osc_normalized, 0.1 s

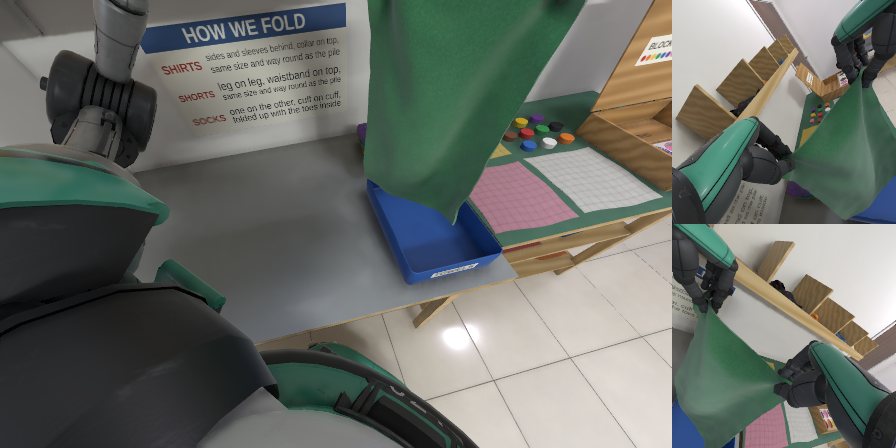R 490 17 484, 32 11 -94, 88 32 34, 0, tips 16 40 125, 23 53 126, 3 48 124, -13 47 122, -27 48 110. L 492 204 483, 32 -12 -94, -88 32 -34, 0, tips 18 -40 125, 21 -52 126, 6 -49 126, -12 -47 122, -28 -49 109. Base. Head 32 49. Camera 111 41 528, 48 35 -81, 52 -85 -5

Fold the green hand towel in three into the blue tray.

[0.000, 0.000, 0.000, 0.000, 0.000, 0.000, 1.00, 0.000, 0.000, 0.000, 0.000, 0.000, 0.000, 0.000, 0.000, 0.000, 0.000, 0.000, 0.000, 0.000, 0.000, 0.000, 0.000, 0.000, 0.000, 0.000, 0.000, 0.000, 1.00, 0.000, 0.000, 0.000, 0.000, 0.000, 0.000, 0.000, 0.000, 0.000, 0.000, 0.000, 0.000, 0.000, 0.000, 0.000, -0.015, 0.016, -0.094, 0.000, 0.000]
